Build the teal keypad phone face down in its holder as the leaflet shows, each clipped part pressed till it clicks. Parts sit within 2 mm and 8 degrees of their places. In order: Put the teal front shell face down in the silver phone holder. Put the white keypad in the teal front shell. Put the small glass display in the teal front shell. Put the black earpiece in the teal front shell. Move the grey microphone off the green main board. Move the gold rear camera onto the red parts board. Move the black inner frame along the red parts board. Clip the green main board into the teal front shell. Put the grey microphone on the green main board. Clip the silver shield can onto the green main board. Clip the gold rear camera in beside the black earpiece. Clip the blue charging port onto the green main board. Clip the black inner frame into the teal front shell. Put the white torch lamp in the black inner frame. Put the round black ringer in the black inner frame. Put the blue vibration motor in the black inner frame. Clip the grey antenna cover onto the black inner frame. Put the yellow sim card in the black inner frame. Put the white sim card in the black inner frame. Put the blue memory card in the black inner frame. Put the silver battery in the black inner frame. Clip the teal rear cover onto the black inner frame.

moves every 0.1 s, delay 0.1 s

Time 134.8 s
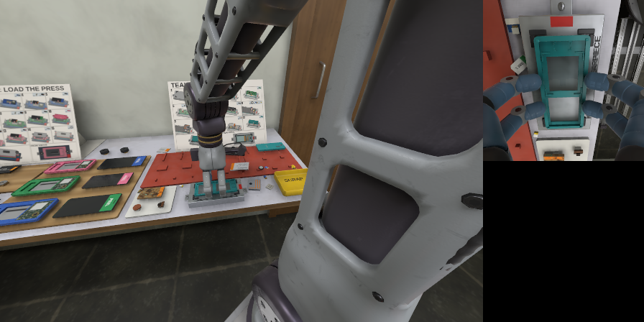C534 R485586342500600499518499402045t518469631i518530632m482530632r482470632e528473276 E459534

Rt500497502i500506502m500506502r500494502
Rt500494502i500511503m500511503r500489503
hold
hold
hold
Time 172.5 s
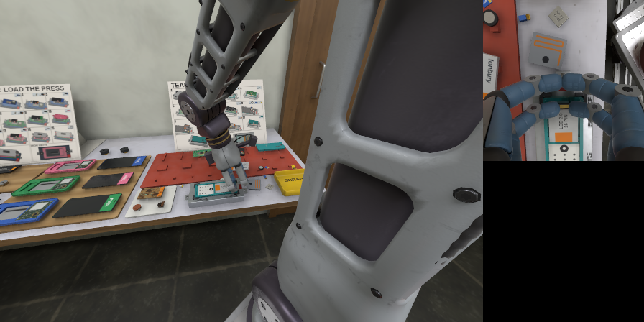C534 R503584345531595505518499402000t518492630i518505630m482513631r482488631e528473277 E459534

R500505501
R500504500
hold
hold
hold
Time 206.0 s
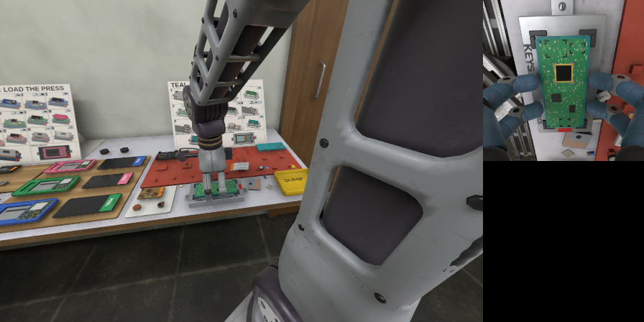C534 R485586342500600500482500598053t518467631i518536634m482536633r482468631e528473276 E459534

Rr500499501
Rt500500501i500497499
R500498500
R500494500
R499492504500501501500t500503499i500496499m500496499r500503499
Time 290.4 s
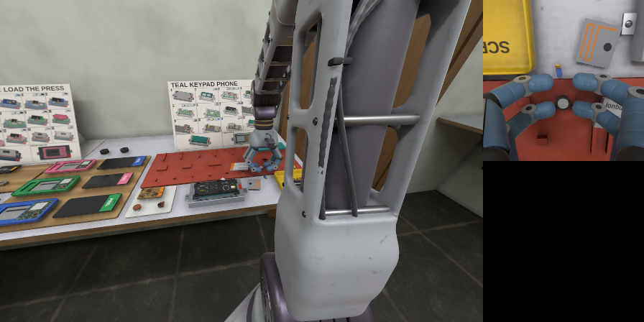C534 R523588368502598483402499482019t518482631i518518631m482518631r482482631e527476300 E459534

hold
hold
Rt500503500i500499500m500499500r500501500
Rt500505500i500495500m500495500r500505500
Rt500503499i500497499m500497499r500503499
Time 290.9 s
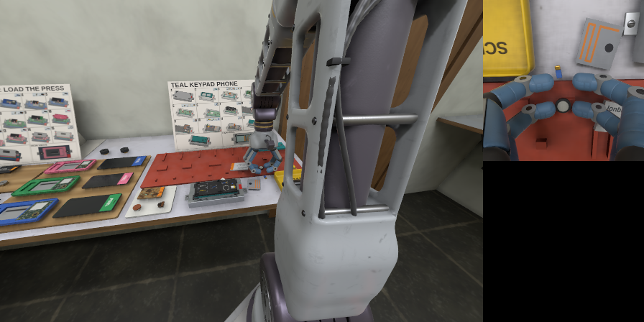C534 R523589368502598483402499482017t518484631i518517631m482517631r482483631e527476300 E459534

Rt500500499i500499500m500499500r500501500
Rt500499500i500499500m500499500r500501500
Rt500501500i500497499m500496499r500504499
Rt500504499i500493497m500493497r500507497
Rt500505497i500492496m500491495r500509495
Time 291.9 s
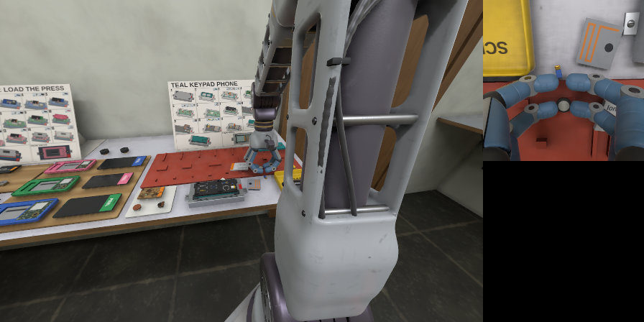C534 R523589368502598483402499482008t518487630i518511630m482515631r482485631e527476300 E459534

Ri500501500r500504499
Rm500496499
R500500500
R500497500m500496498
R500494500m500495498r500505498
R500491500m500495497
R500493500r500506497
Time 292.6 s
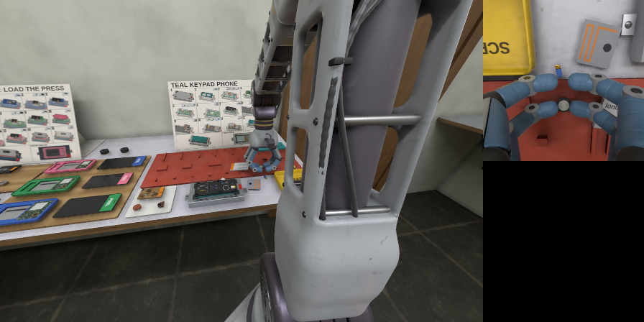C534 R523587368502598483402499482010t518487631i518513631m482515632r482485632e527476300 E459534

hold
Rm500494497
Rr500507496
hold
R500497500m500493496
R500491500500499500500r500508496
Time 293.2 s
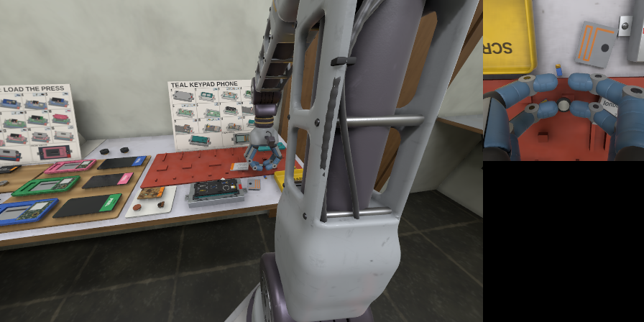C534 R523586368502598483402499482010t518487631i518513631m482515632r482485632e527476299 E459534

R496486496500493500500r500508495
R487487487500479500500m500492496
R479490479500467500500m500492495
R476494476500460500500r500509495
R476497476500459500500m500491495
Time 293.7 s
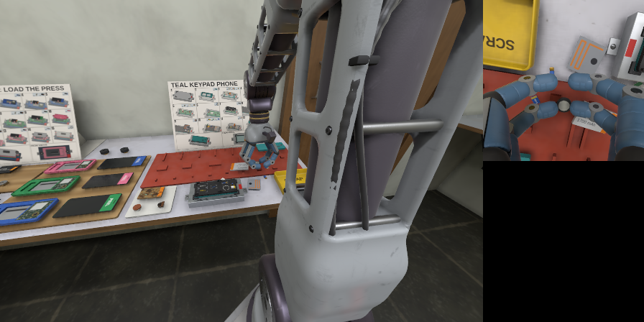C534 R518581364507599484409499458010t518487631i518513631m482515632r482485631e526474292 E459534

R477499477500458500500
R478500478500458500500
R478500478500459500500m500490495r500510494
R478500476500459500500m500490494
R477500475500459500500
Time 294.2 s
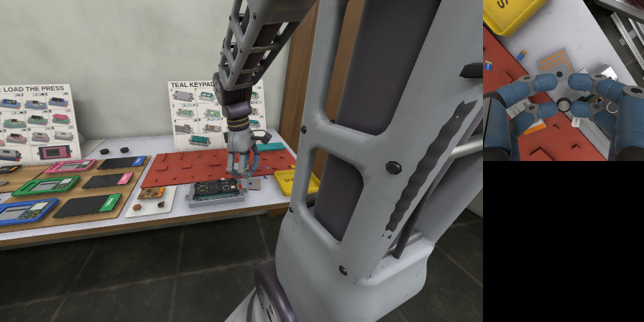C534 R507580352516598493460500408010t518487631i518513631m482515631r482485631e527473280 E459534

R478501477500463500500m500489494r500511494
R483504482500472500500
R489505488500482501500
R494504494m500488494
R498501498499498500500m500488493r500512493
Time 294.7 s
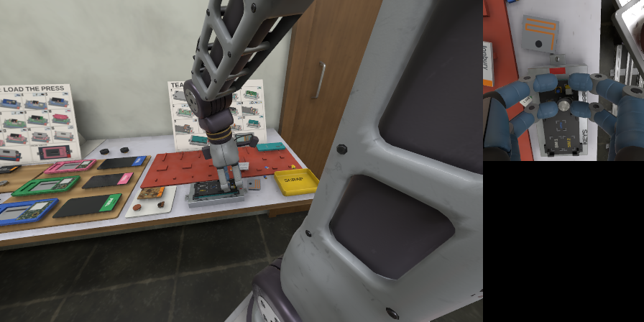C534 R498581342518598503516501401010t518487631i518513631m482515631r482485631e531473272 E459534

R500500500499500500500
Rm500487493
Rr500513493
hold
R500502500m500486492r500513492
R500505501500500499500
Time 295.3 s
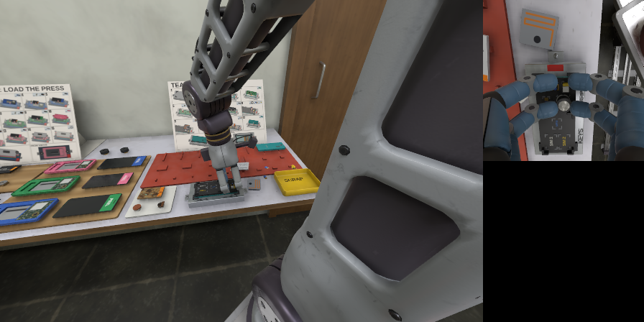C534 R497582342517598503518500402010t518487631i518513631m482515631r482485631e531473272 E459534

R500506501r500514492
R500505500m500485492
R500504500
Rm500485491r500515491
hold
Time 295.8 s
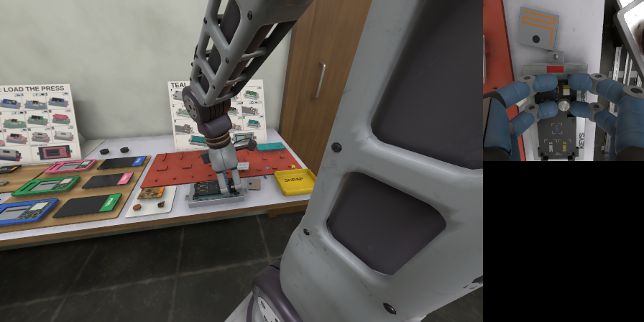C534 R497584342518598503518500402010t518487631i518513631m482515631r482485631e530473273 E459534

Rm500484491
hold
Rr500516491
hold
Rt500499500i500502500r500515491
Rt500495500i500505500m500488491r500511491
Rt500494500i500507500m500491492r500508492
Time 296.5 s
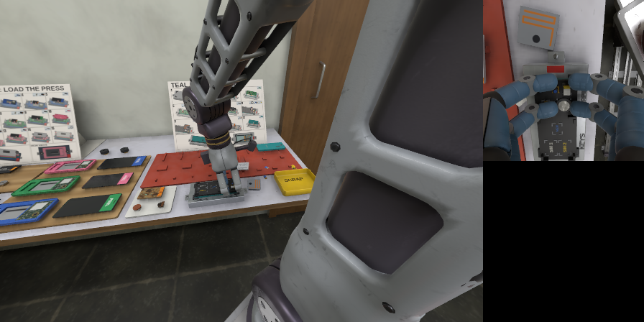C534 R497584342518598503518500402012t518486631i518514631m482515631r482485631e530473273 E459534

Ri500505500m500492492
Rm500493493r500507493
Rm500494494r500506494
Rm500494496
Rm500495497r500505497
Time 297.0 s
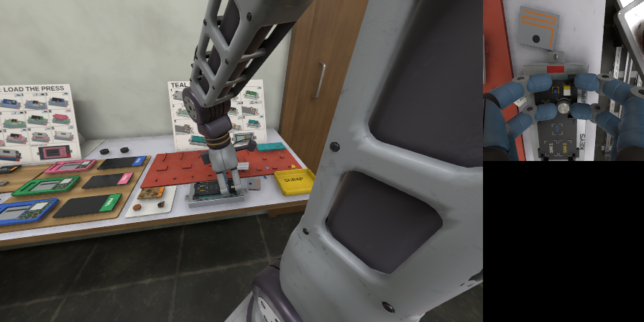C534 R497584342518598503518500402023t518481631i518520631m482515627r482484627e530473273 E459534

Rm500496498
Rm500497499r500504499
Rm500498500r500503500
Rr500502501
Rm500499501r500501501
Rm500500501r500500501
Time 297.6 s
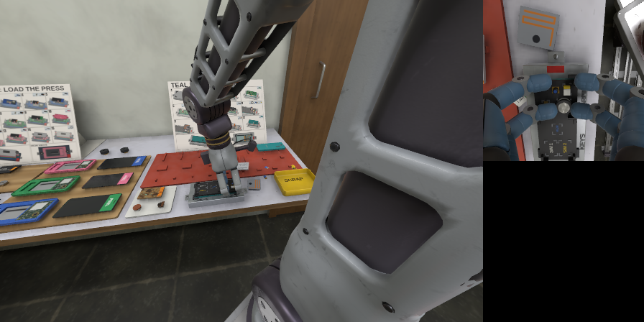C534 R497584342518598503518500402023t518480631i518520631m482515628r482484628e530473273 E459534

Rm500501501r500499501
Rm500503501r500498501
Rm500504502r500496502
hold
R501498500500501500500t500504500i500497500m500498501r500502501
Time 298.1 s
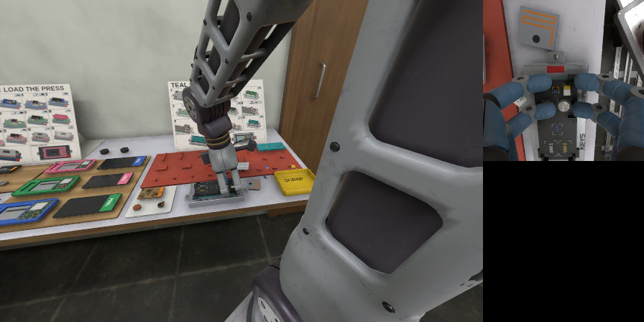C534 R497584342518598503518500402023t518480631i518520631m482518630r482482630e530473273 E459534

R503492502500505499500t500506500i500495500m500495500r500505500
R510488506500513497500t500506500i500495500
R520490513500526494500t500504500i500495500m500495500r500505500
R529496518499537491500t500500499i500498500m500499500r500501500
R531499521497543489500t500500498i500496498m500497498r500504498
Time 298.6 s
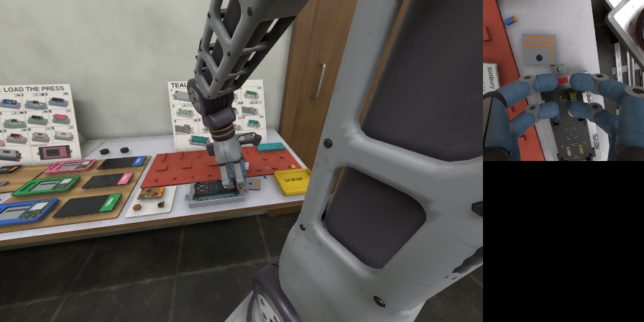C534 R503580346523597498492500400011t518487631i518514631m482513631r482487631e529473274 E459534

R531500520496544489500t500499500i500499500m500499500r500501500
R530502520495544490500
R531504520493544491500t500501500i500497499m500497499r500502499
R532507521492544492500t500501500i500499500m500500501r500500501
R530511519492539494500m500499500r500501500
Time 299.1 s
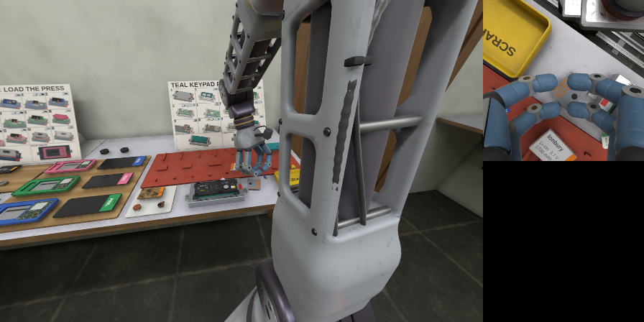C534 R519581355526591468425498434008t518487630i518511630m482511630r482489630e523475295 E459534

R521516513494528496500t500503499i500497499m500497499r500504499
R511516507496516497500t500501500i500500501m500500501r500499500
R504509502498507498500m500501501r500499501
Rt500500501i500502501m500502501r500498501
R500500500
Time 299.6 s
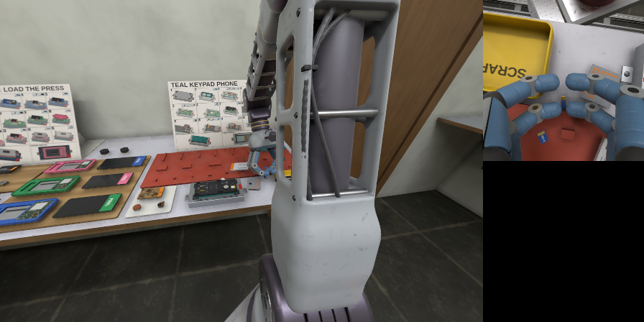C534 R526587359517586452406499466006t518489630i518510631m482511631r482489631e525480312 E459534

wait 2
R500502500
R500504500
R500506500500500501500
R500506500
R500507500
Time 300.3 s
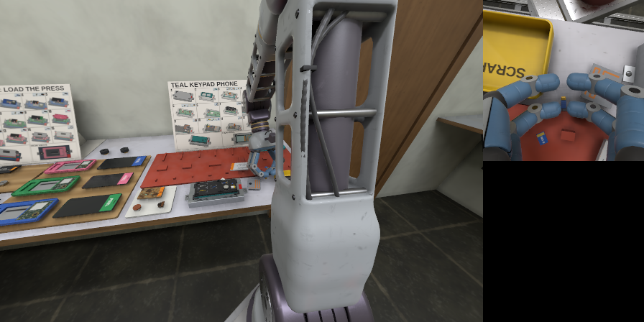C534 R526588359517586453406499465007t518489631i518512631m482511631r482489631e524480313 E459534

R500505500
hold
Ri500499500m500499500
Rt500504500i500496500m500496500r500503500
Rt500505500i500495500m500495500r500505500
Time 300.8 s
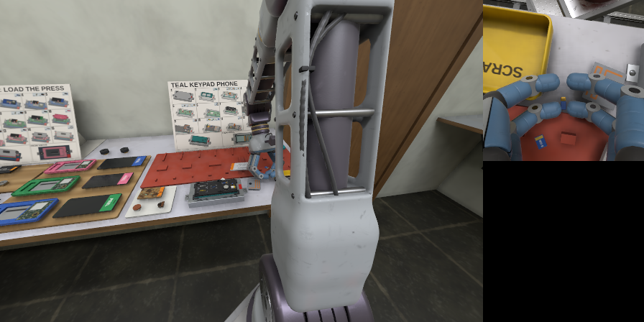C534 R526590359516587453406499465006t518489631i518511631m482511631r482489630e524480313 E459534

Rt500505500i500495500m500495500
Rt500504500i500495500m500498500r500502500
Rt500500499i500497498m500496497r500503498
hold
Rt500500498i500498497
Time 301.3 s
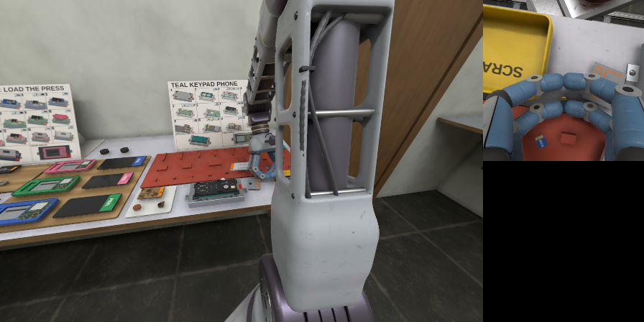C534 R526590359516587453406499465000t518493631i518506631m482509632r482491631e524480313 E459534

hold
hold
R500499500
R500496500
R500493500
R500491500
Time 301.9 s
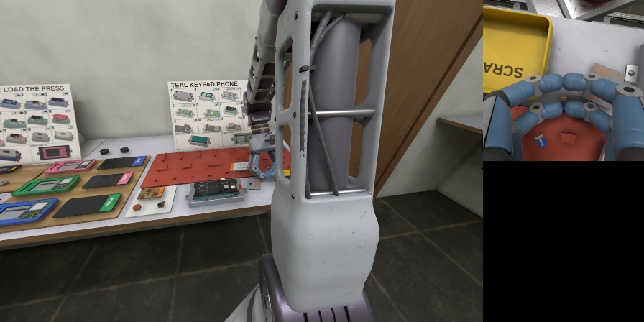C534 R526589359516587453406499465000t518493630i518506630m482509631r482491631e524480313 E459534

R500493500
hold
hold
hold
R499493500
R497485499500496500500
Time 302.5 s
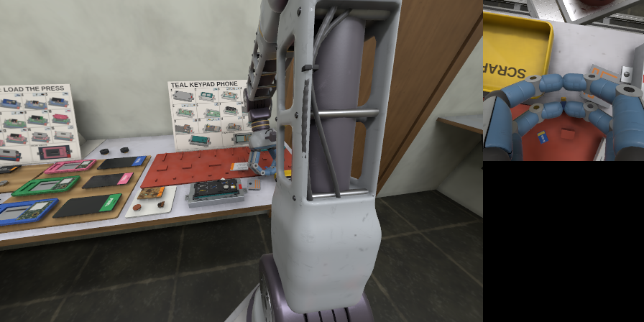C534 R526587359516587453406499465000t518493630i518506630m482509631r482491631e525479312 E459534

R486480495501482500500
R473482490500467500500
R465487486500458499500
R465493486500456499500
R465496485500455500500
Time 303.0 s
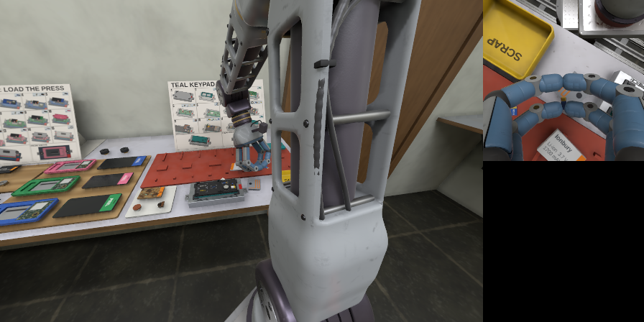C534 R516579355536587466431500427000t518493630i518506630m482509631r482491631e521477302 E459534

R465498485499455500500
R465499485499455500500
R466501485500457500500
R471503487500466501500
R479505491500477501500
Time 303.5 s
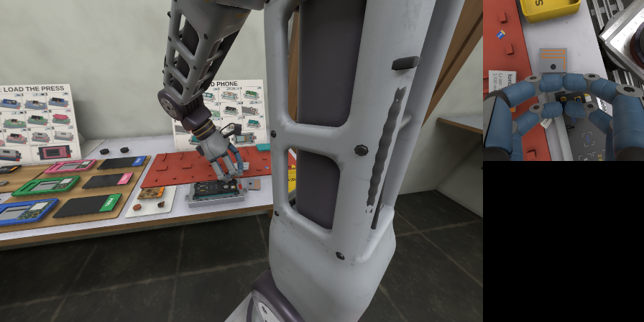C534 R499578349551586501502499400000t518493630i518506630m482509631r482491631e518474289 E459534

R489504496500488501500
hold
hold
hold
R500501500
R500504500
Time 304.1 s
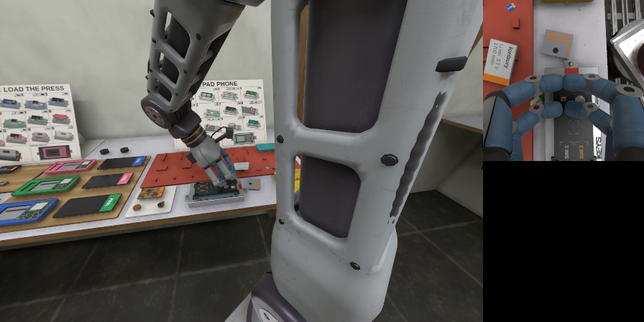C534 R495579347550586508517499401000t518493630i518506630m482509631r482491631e519474286 E459534

R500506500
R500506500
R500504500
hold
hold
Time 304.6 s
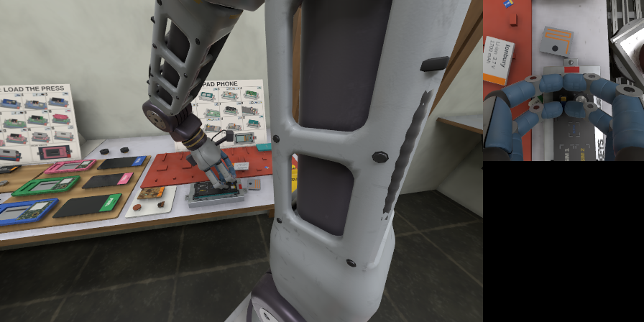C534 R495582347550586508517499401000t518493630i518506630m482509631r482491631e518474287 E459534

hold
Rm500497498
Rt500498500i500501500m500499498r500501499
Rt500496501i500504501m500502499r500499500
Ri500505501m500503500r500498500
hold
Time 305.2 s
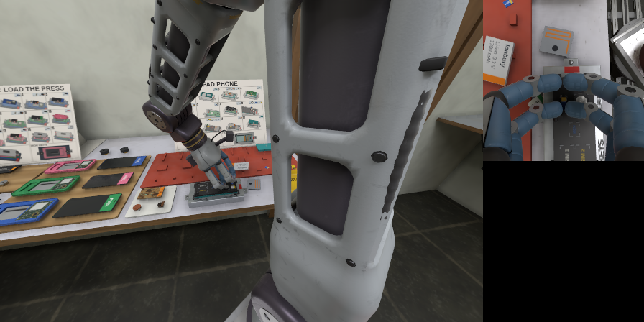C534 R495582347550587508517499401002t518490630i518508630m482509630r482491630e518474287 E459534

hold
hold
hold
R505497501500501502500
R512495503499503506500
R525496506498507515500
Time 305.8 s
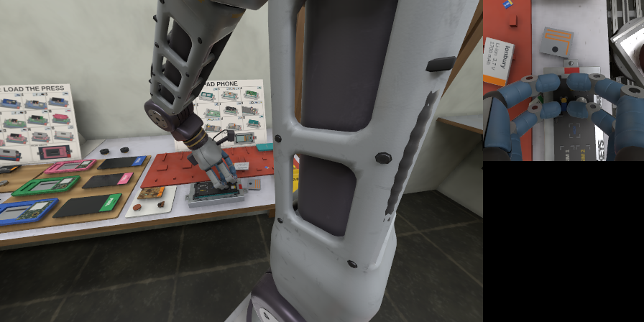C534 R496581348548587508516500401006t518489631i518511631m482511631r482489631e519474286 E459534

R535500509497510523500t500499500r500499500
R540506510498512527500t500496500i500504500m500504500r500496500
R538513509499512527500t500492500i500507500m500507500r500492500
R530518507501510523500t500490500i500510500m500510500r500490500
R518519504501507515500t500489501i500511500m500511500r500489500
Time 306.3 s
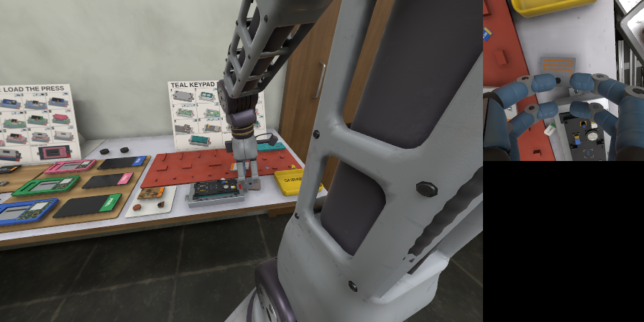C534 R512584352510600498498498400017t518483631i518516631m482516631r482484631e528473276 E459534

R507515502501503507500t500489501i500512500m500512500r500489500
Rt500489502i500512501m500512501r500488501
R500502500t500493500
Rr500495501
hold
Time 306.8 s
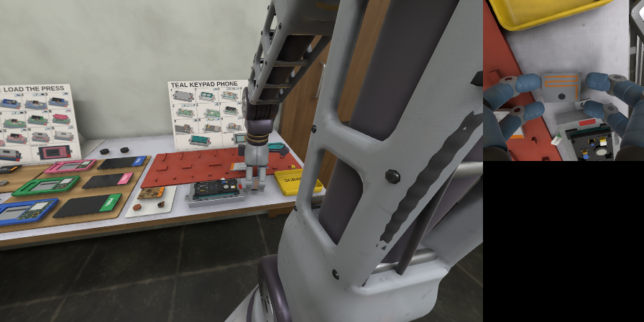C534 R515589353500600499494499400048t518468632i518532632m482532632r482468631e529473277 E459534

hold
R500502500
R500505500
R500506500
R500506500
R500506500
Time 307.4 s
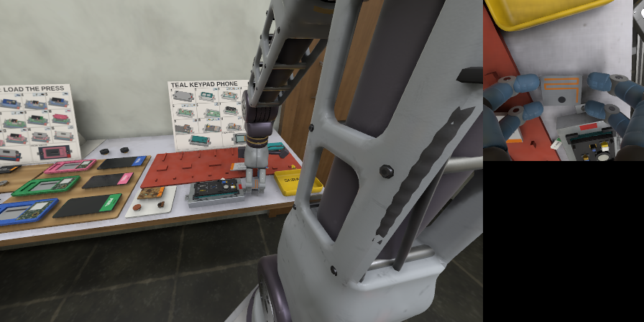C534 R515591353500600499495499400049t518467631i518533632m482533632r482467632e528473278 E459534

R500505500
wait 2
Rt500501500i500499500m500499500r500501500
Rt500501499i500499499m500499499r500501499
R500501500t500502499i500498499m500498499r500502499
Rt500504499i500496499m500495499r500504499
Ri500496500r500504500
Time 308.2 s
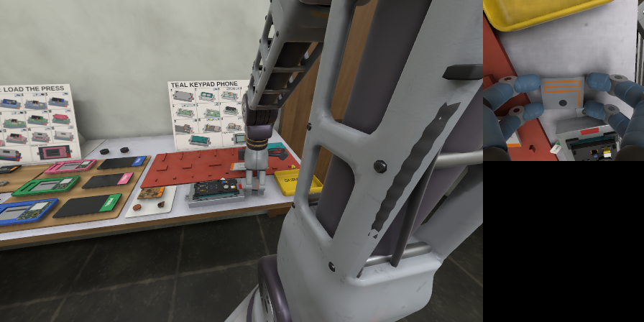C534 R515593353500600499495499400047t518469631i518532631m482532631r482468631e528473279 E459534

Rt500503500i500496500m500496500r500504500
Rt500505499i500496498m500496498r500504498
Rt500506499i500495498m500495499r500505498
Rm500495498
Ri500494498m500494498
Rt500506498i500493497m500493498r500505498
Rt500507498i500492497m500492497r500506498
hold
Rt500508497i500490496m500490496r500508497
R500500500
R500498499t500509497i500488496m500488496r500510497
R500494500
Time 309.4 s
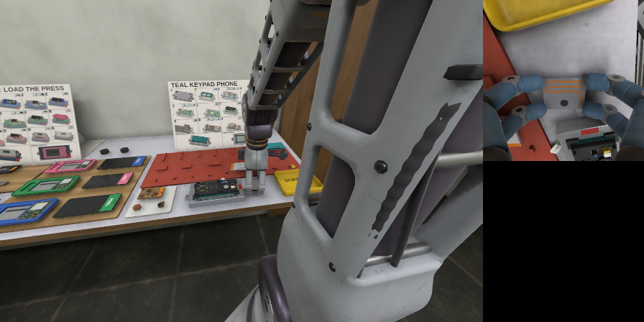C534 R515593353500600499495499400043t518471631i518530631m482529630r482472630e528473279 E459534

R500491500t500510496i500486495m500487495r500512496
R500492500
Rt500511495i500485494m500485494r500513495
R500499500t500512495i500484493m500484494r500514494
hold
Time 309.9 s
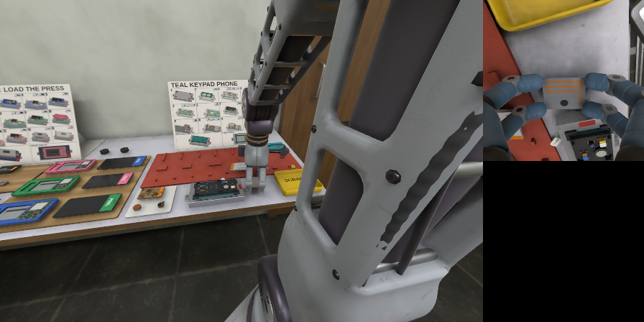C534 R515590352500600499495499400042t519471631i518530631m482529630r482472631e529473277 E459534

hold
R500493500
R499487500500503500500
R497484499500517500500
R494486498500532500500
R492489497500540500500
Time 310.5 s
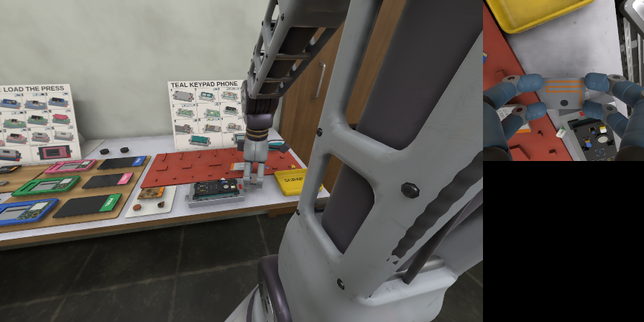C534 R514585352500600499480499402042t519471631i518530631m482529630r482472631e529473274 E459534

R490492497500542500500
R490494496500542500500
R489495495500542500500
R490497496500542500500
R489498496500541500500
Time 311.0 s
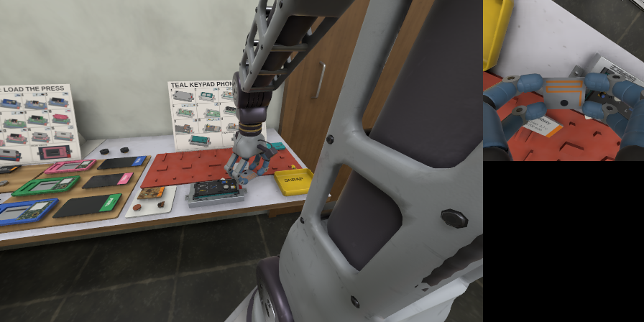C534 R509581350500600500420500440042t519471631i518530631m482529630r482472631e530473271 E459534

R490498496500541500500
R490498496500542500500
R490499496500542501500
R490499496500542501500
R490499496500542500500
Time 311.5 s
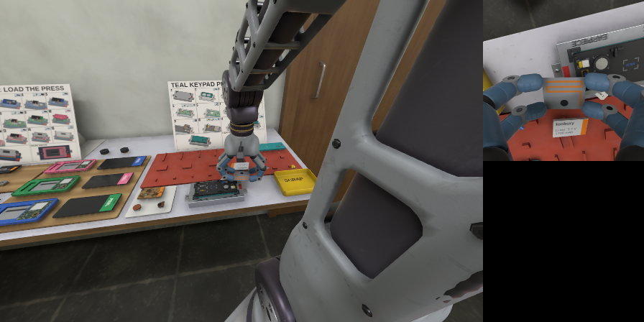C534 R504580348500600500400500509042t519471631i518530631m482529630r482472631e531473270 E459534

R490499496499542500500
R489499496499542500500
R489500495500542500500
R488500495500542500500
R489500495500542500500
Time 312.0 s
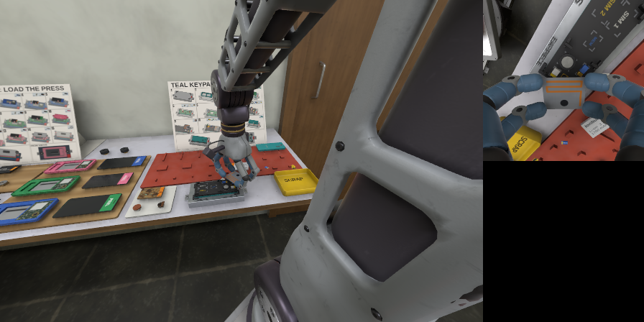C534 R499580346500600500432501573042t519471631i518530631m482529630r482472631e531473270 E459534

R489503495500540500500
R490505495500535500500
R493504497500523501500
R497502499
hold
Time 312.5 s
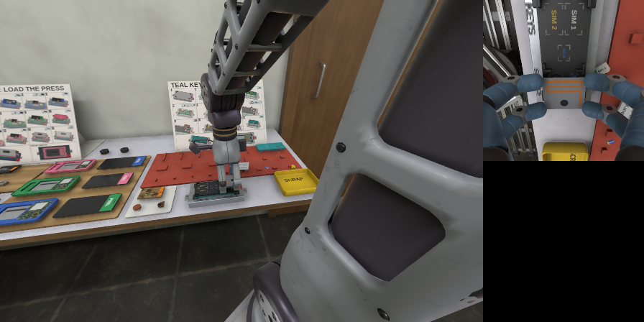C534 R494581344500600499482501598042t519471631i518530631m482529630r482472631e531473271 E459534

hold
hold
R500501500
R500503500
R500505500
R500506500500500499500
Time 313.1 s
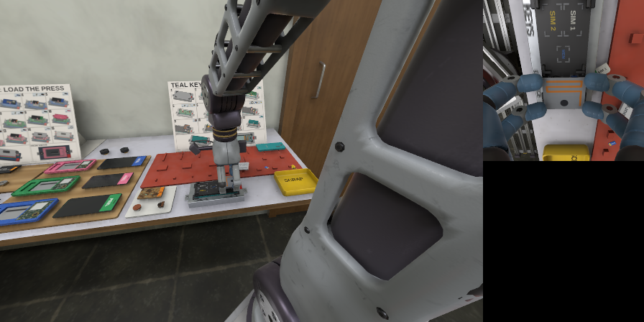C534 R494582344500600499481501598042t519471631i518530631m482529630r482472631e531473271 E459534

R500505500t500512494i500484494r500514495
hold
hold
hold
R500503500
R500505500
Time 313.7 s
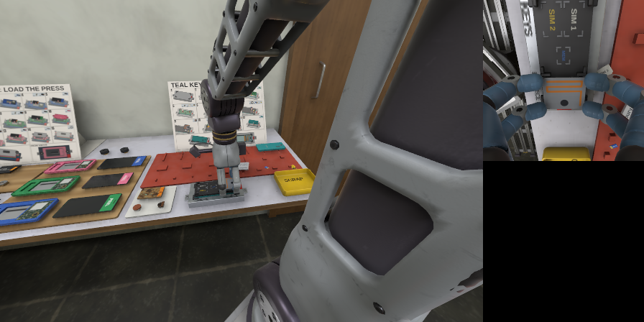C534 R494584344500600499481501598042t519471631i518530631m482530631r482472631e530473272 E459534

R500507500
R500509500
R500510500t500511496r500514494
R500511500
hold
